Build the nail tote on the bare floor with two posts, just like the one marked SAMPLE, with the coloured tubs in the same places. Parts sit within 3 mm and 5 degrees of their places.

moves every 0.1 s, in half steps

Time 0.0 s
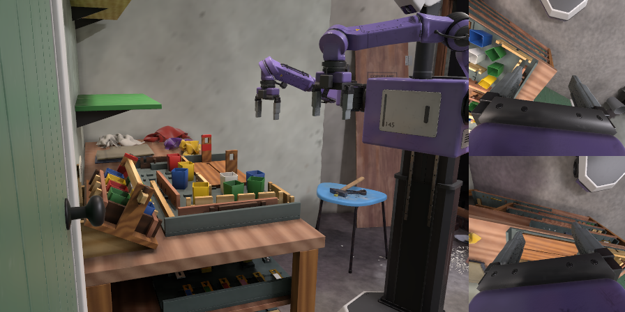C514 R536563687500600500569500427094e610535717 L572543547500600500569500427094e655481539

hold
B500500495
B500500483
B500500466
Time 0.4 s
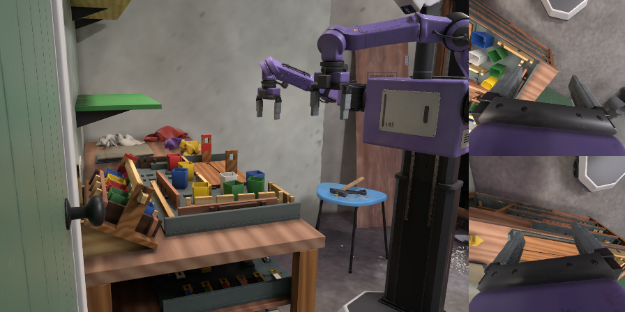C514 R538563691500600500567500425094e612535718 L570543550500600500566500425094e654481539

R502500504 B500500449
B500500436
R503500505 L499500504 B500500429
L500500503 B500500427
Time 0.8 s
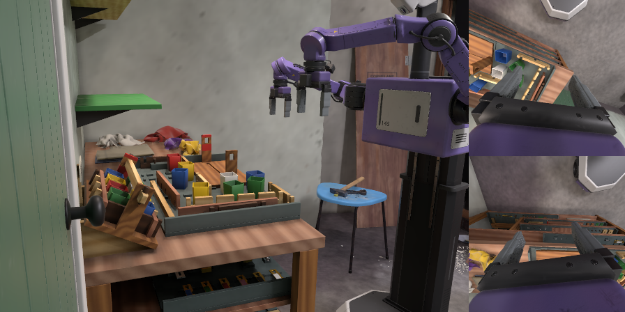C514 R552563711500600500554500416094e630535726 L562543567500600500554500416094e642481543

B500500429
B500500436
B500500447
B500500462
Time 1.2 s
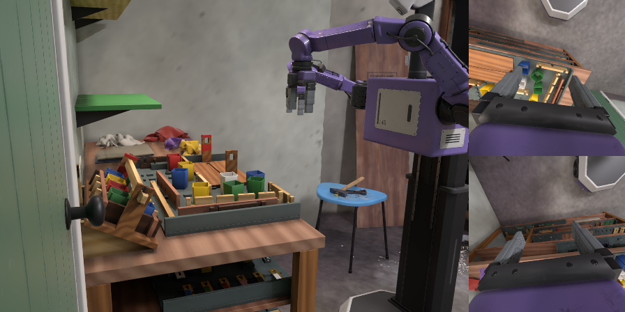C514 R575563733500600500537500407094e652535732 L555543590500600500536500407094e630481550

R498500496 B500500479
L501500496 B504500494
R497498495 L500500494 B514500501
B528500501
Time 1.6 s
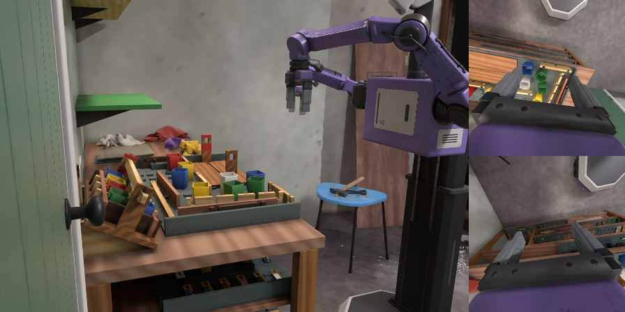C514 R575563734499600500535500406094e655535732 L553543591499600500534500406094e626481551

B541500500
B552500500
B561500501
B565500500
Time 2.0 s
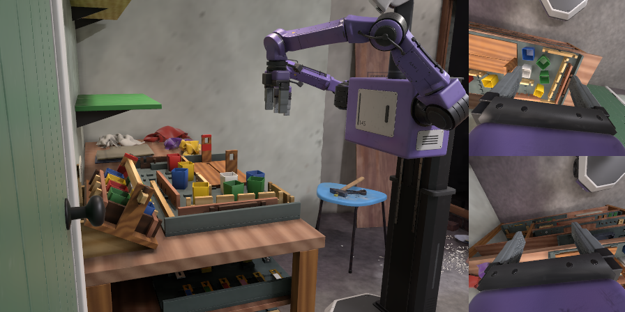C514 R556563727500600500535500406094e636535725 L534543584500600500534500406094e608481544

R499500499 B566500500
B563500500
B557500500
B547500500
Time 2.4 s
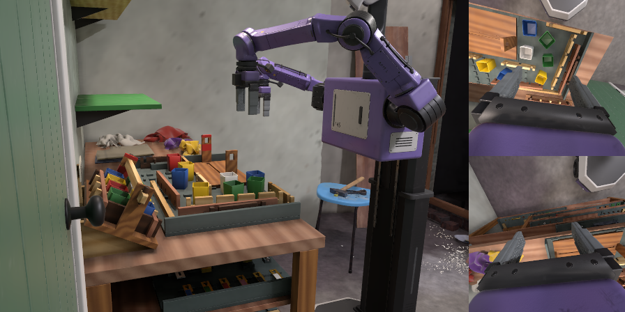C514 R529563717500600500535500406094e612535716 L507544574500600500534500406094e584481535

B535500500
B521500500
hold
hold
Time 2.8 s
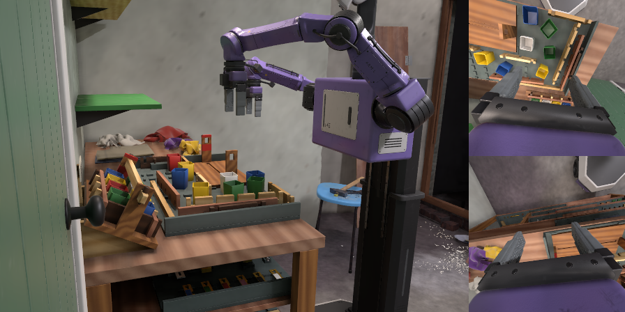C514 R522563715500600500535500406094e602535712 L500543572500600500534500406094e574481531

hold
hold
hold
R489506452500500500493 L519510461499504504500
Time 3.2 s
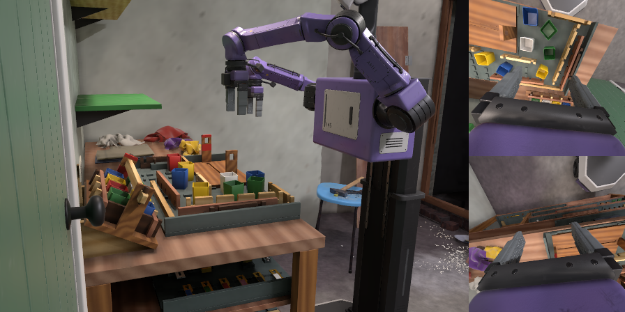C514 R523563715500600500535500406094e602535713 L501543572500600500534500406094e575481532

R483510407500502500487 L548518425498508511500
R481512371 L570524397498510517500
R481510362500504500493 L576526388498512517500e589454406
R478512362 L571526390499512516500
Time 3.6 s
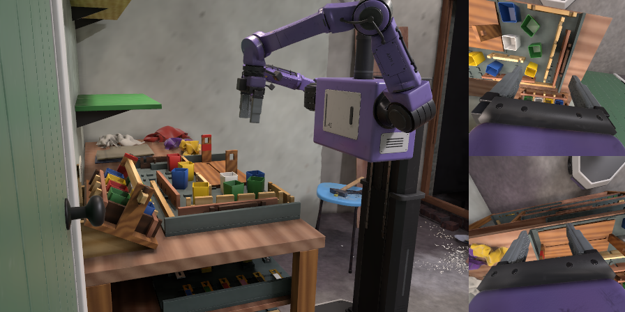C514 R519565693500600501533501406074e598532714 L513548554490599499528502404094e587472519

R474516367500502500494e434490514 L567526394498512514500
R474518367497502500500 L566526396497510513500e584500393
R477516367499502501493 L570526394495510514500e580526371
R478514365 L572526392498510514500e579554351
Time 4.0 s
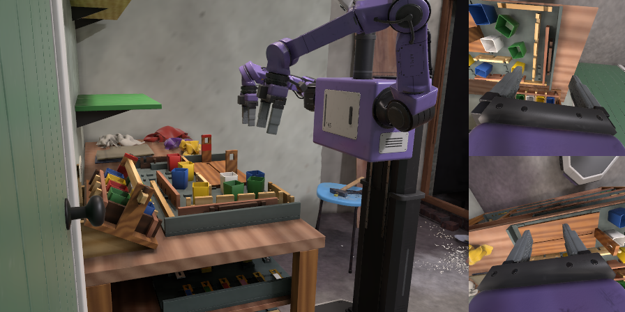C514 R515568673500600500532500405061e585530716 L523552538481598499522503402094e603472499

R478514362500502500494 L570526391497510516500e583576349
R475514363 L569528393498510514500e591604353
R475516365497504500493 L567528394495510514500e597634361
R474516367 L567528394495510514500e603668375
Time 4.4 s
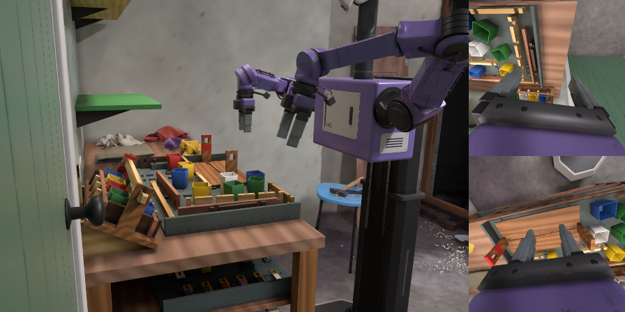C514 R511571649500600501531501405048e561531713 L536557519471596500514505401094e619489472

R475514365499504501494 L569526393495510514500e607698397
R476514364 L570528391495510514500e609724431
R476514364499502501493 L569528390497510513500e612734471
R476516364499502501500 L567528388497508513500e606720514
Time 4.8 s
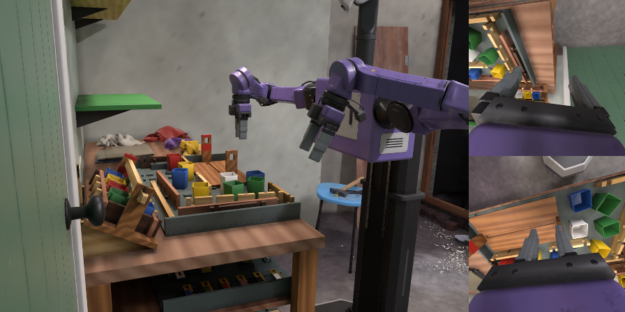C514 R506574622500600501529501404035e536537701 L549562498460592502505504400094e640528457

R475514365499504501493 L567526388497508513500
R477514367 L571528390494508513500
R477514367499502501496 L573528391494508513500
R477518367497502500500e435514381 L573530391495510512500
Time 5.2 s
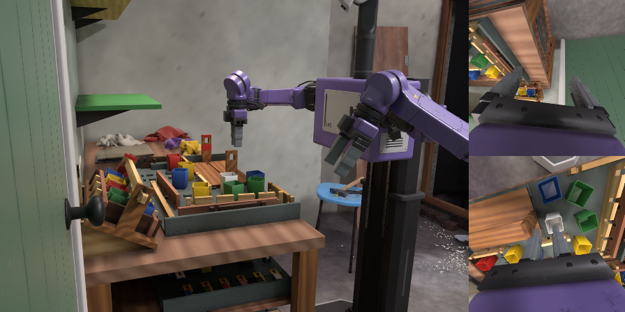C514 R502577598500600501527501404024e518540681 L561566479451587503499502400094e656563469

R474524367e446520374 L573530391497510513500
R475532368499504501500e459526375 L573530391497510513500e540570584
R477538370e470526377 L570528397497508513500e544536568
R478542371e481528376 L551520428e535506542
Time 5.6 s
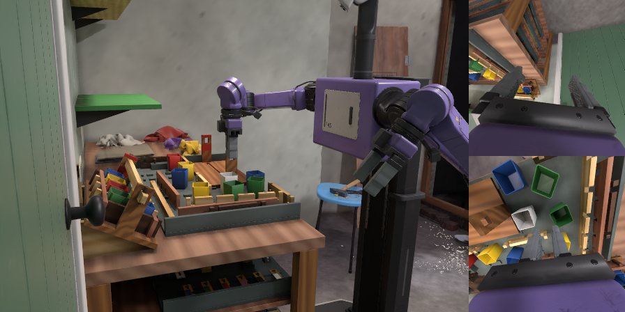C514 R497582575501600501526501403024e510543658 L573571461443582505492500400094e664577484

R477544372497502503500e493530379 L529512461499502501500e517500517
R476548374e501530378 Le506496502
R476554380497502500500e511530382
R480574399499502501500e520540403
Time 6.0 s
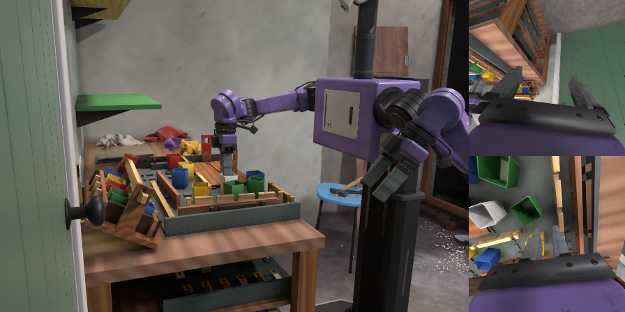C514 R493591552501600501525501403024e509548636 L575572458443582505492500400094e666577486

R487586427e524548428
R493572459
R496538483
R496512496
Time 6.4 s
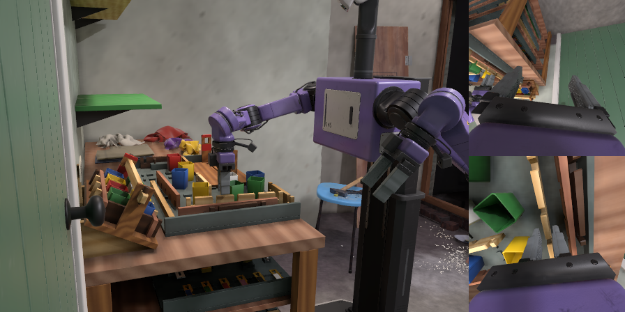C514 R492602545500600501524501403024e512554626 L575572458443582505492500400094e666577486

R497502500
L500500500
hold
hold
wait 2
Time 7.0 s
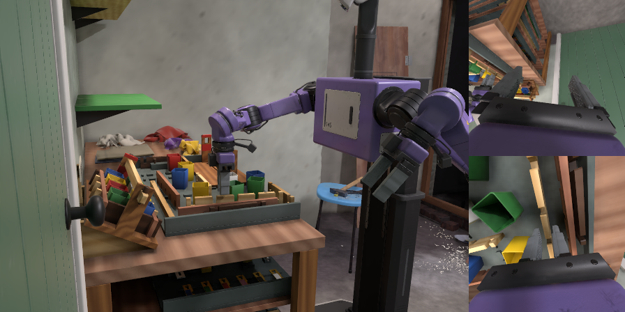C514 R492602545500600500524500403024e512555626 L575572458443582505492500400094e666577486

R499516501
R499530501499502499500
R497544503
R497542500e507524501
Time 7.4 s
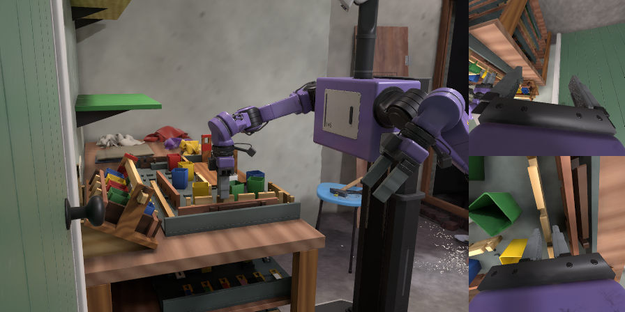C514 R492606545500600500524500403024e513556626 L575572458443582505492500400094e666577486

R497528500e506518500
Re504512501
R500502500
hold
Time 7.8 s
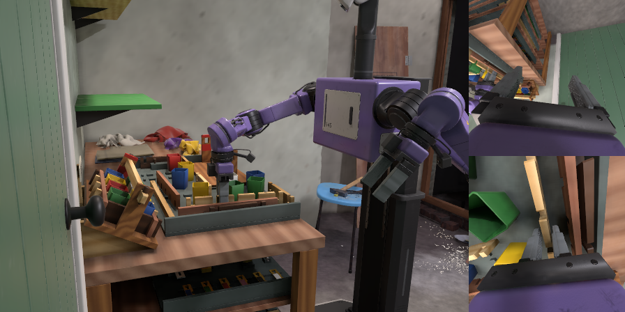C514 R491610545501600500523500403024e514559626 L575572458443582505492500400094e666577486

hold
R500500500500500500482
hold
hold
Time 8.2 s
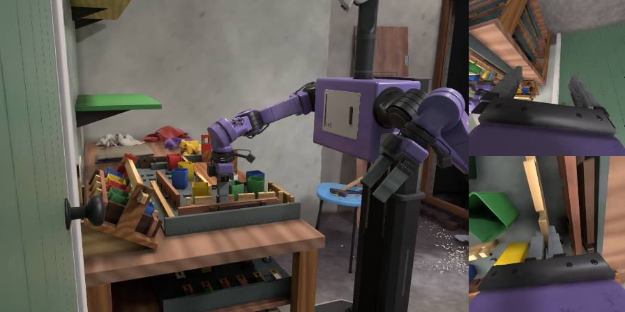C514 R491610545500600500523500403011e514559626 L575572458443582505492500400094e666577486

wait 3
R500472500
R500446500
R500422500e489462503
R502420504500502500500e489462503
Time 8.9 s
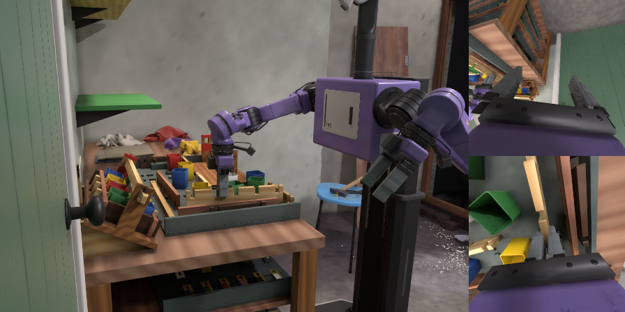C514 R491605545500600500523500403011e512555626 L575572458443582505492500400094e666577486

R498412520500506500500e485456516
R494408543503514500500e481444534
R492418576504526498500e480448565
R489436603505536497500e482456586
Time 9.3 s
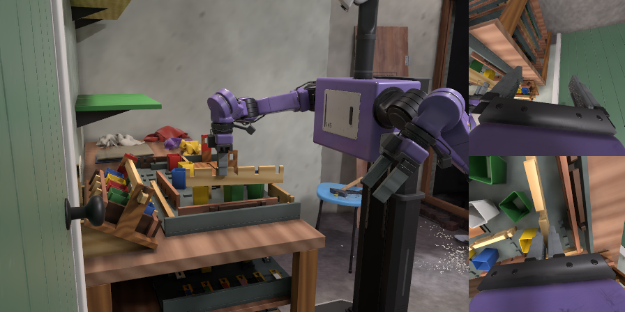C514 R491589549500600500518500402011e509546632 L575572458443582505492500400094e666577486

R487452620507540495500e489460605
R486456624507542495500e496458609
R486458624507544495500e503456605
R487458623507544495500e510456603
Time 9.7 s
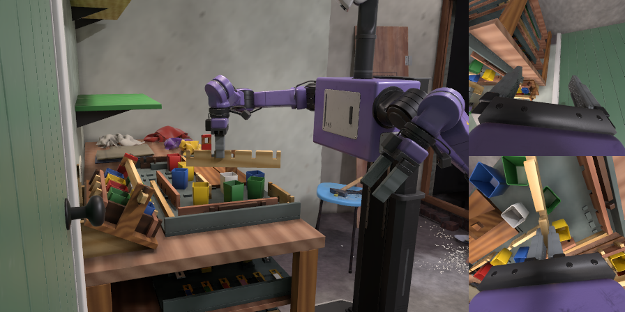C514 R489580570501600502494502400011e508539651 L575572458443582505492500400094e666577486

R487458623507544495500e520462601
R486458624507544495500e525462595
R486462624507544495500e533468596
R488464625507544495500e538466590
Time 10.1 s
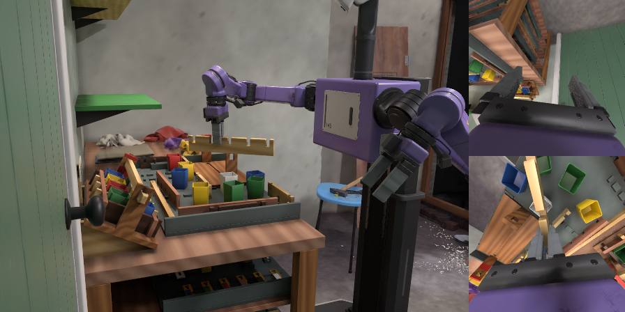C514 R486572595505600505464506407011e512533669 L575572458443582505492500400094e666577486

R488472625507544495500e542474585
R486478627507544498500e549472584
R486486627507544498500
R486490627505544497500
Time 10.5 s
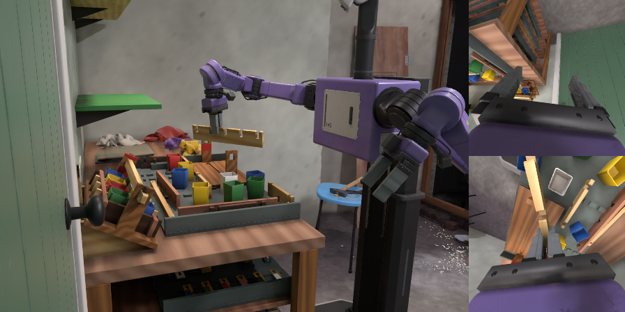C514 R484567617508599507440510420011e521528685 L575572458443582505492500400094e666577486

R488492625507544495500
R486492624507544495500
R486492624507544495500e554494553
R488494625505544497500e551500548
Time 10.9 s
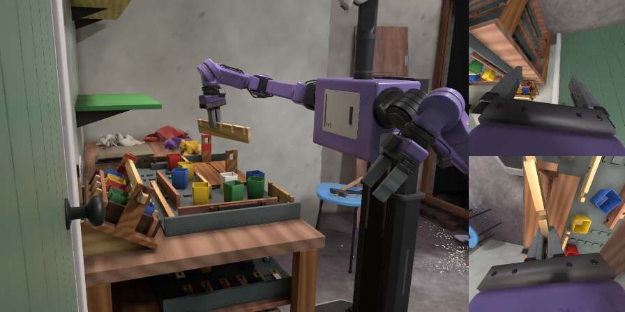C514 R482566636511599507424513437011e531527696 L575572458443582505492500400094e666577486

R488498625505546497500
R487512620507544498500
R490548596505534497500
R493584566504522498500
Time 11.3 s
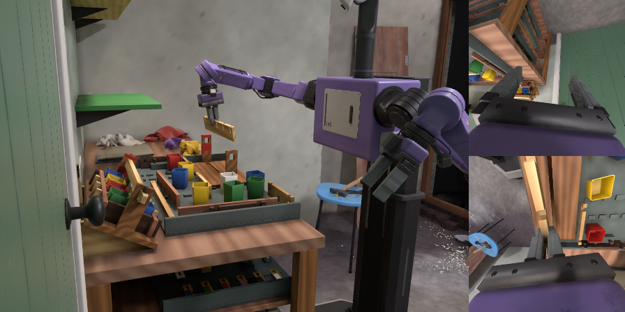C514 R480566658515599507410516460011e539529703 L575572458443582505492500400094e666577487

R495614533
R497622513
R500626503
R501618501
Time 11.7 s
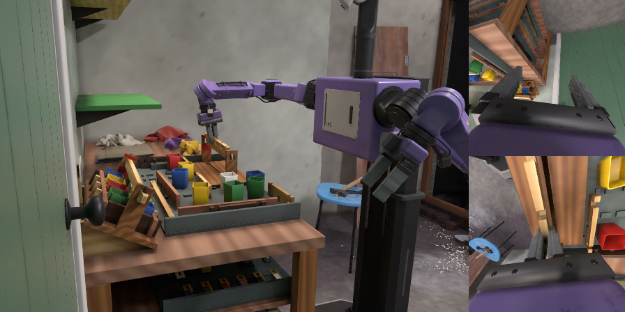C514 R479586664517598507407518467011e541533704 L575572458443582505492500400094e666577487

R500584500
R500542500
hold
R501500499
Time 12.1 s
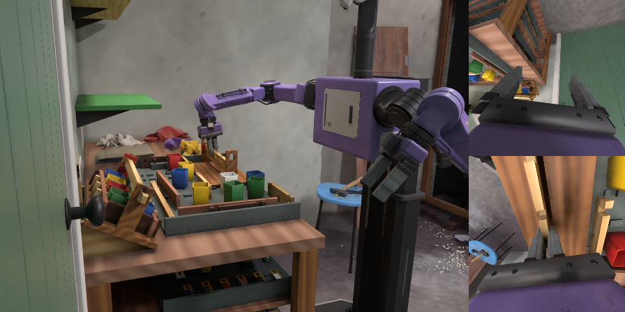C514 R479600664516598507407518467011e541534704 L575572458443582505492500400094e666577487

hold
hold
hold
R501520499500502500500
R501536496
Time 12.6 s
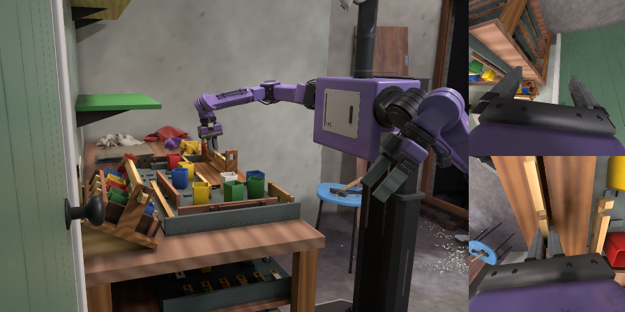C514 R479600664516598507407517467011e541534704 L575572458443582505492500400094e666577487

R501540496
R500528497
R501514499
R504506496499500499500
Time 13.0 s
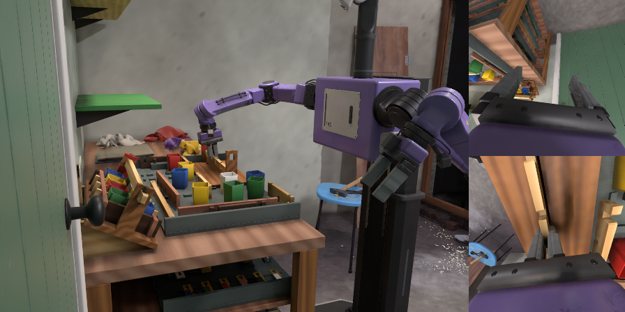C514 R479606663516598507407517467011e540535704 L575572458443582505492500400094e666577487

hold
R501504496499500499500
R496504499
R494504498
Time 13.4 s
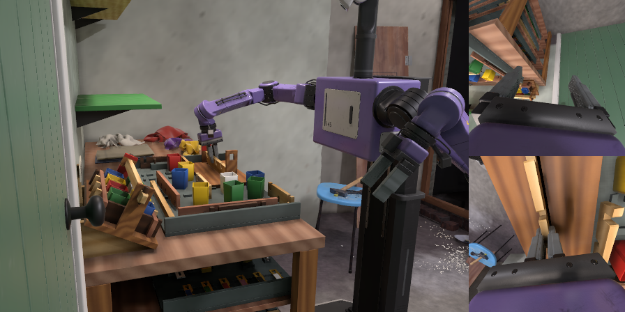C514 R479607663517598506407518467011e539535703 L575572458443582505492500400094e666577487

R494502498499500504500
R497502500498500509500
R500504500494500516500
R506506502491502522500
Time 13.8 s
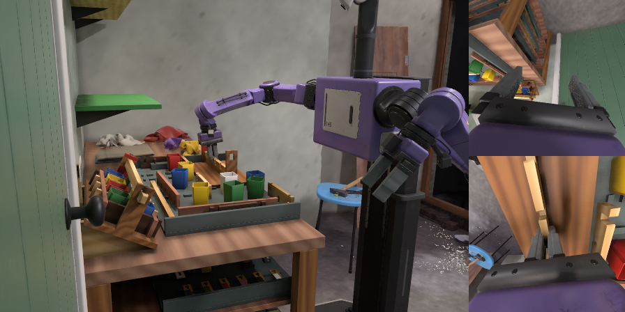C514 R478607663513599504407513467011e541535704 L575572458443582505492500400094e666577487

R507508504491500522500
R507504504493500517500
R506502502496500510500
hold
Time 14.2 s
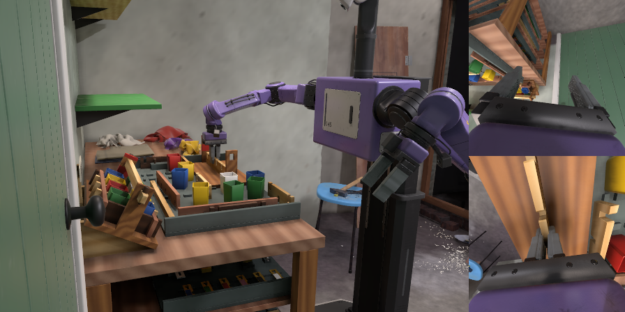C514 R479608663501600500406501466011e548536708 L575571458443582505492500400094e666577487

hold
hold
hold
R501502501500500500514
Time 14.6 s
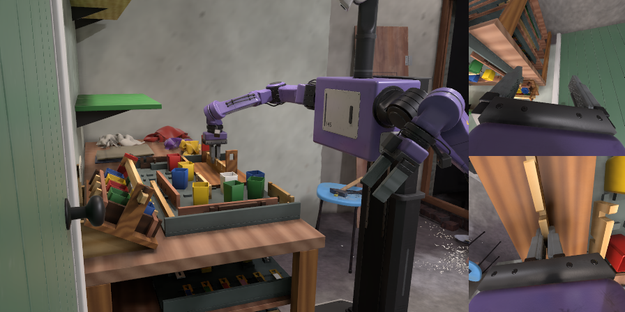C514 R479608663500600500406500466011e548536709 L575572458443582505492500400094e666577487

R501502501500502500509
hold
hold
hold
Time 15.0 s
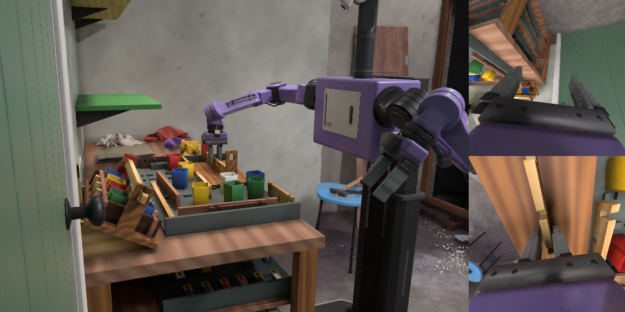C514 R480609663500600500406500467025e549536709 L575572458443582505492500400094e666577487

R500498500500498500505
hold
hold
hold
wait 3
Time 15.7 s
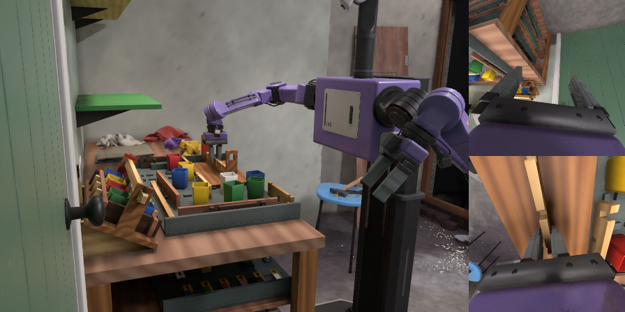C514 R480608663500600500406500466020e549536709 L575572458443582505492500400094e666577487

R500472500
R494444498
R466430496
R430440494501500499504
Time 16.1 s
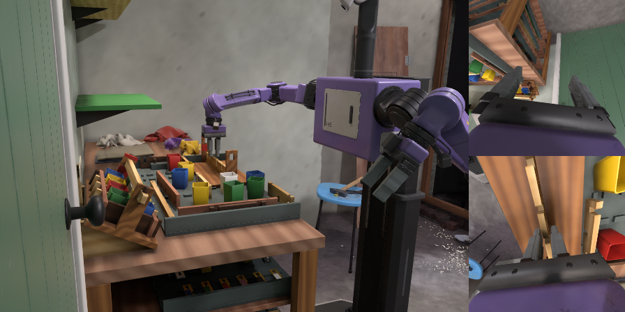C514 R477599663500600499406500466021e548536709 L576571458443582505492500400094e666577487

R396468491e419486452
R382496489e409494440
R386530490500500500500e417500434
R403548492
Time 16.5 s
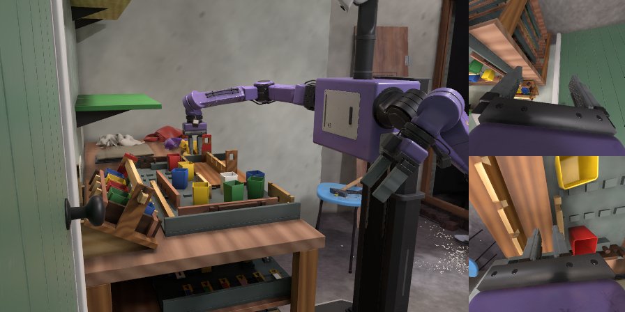C514 R457599661501600500406501466024e533534699 L575572458443582505492500400094e666577486

R437544495
R470526498
hold
hold
